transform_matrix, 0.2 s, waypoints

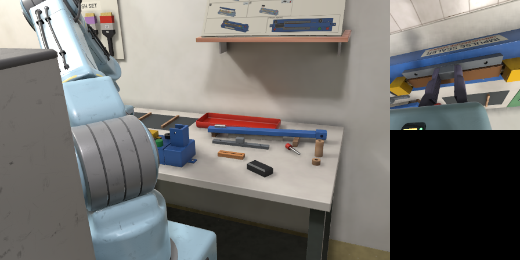R 525 385 77, 1 0 -100, -1 100 0, 25. Base. Camera -285 -308 454, 84 42 -35, 43 -90 -5
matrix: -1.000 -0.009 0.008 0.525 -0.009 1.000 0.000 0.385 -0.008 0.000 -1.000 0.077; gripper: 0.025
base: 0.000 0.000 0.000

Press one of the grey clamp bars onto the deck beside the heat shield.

matrix: -1.000 -0.010 0.006 0.525 -0.010 1.000 0.001 0.385 -0.006 0.001 -1.000 0.077; gripper: 0.016
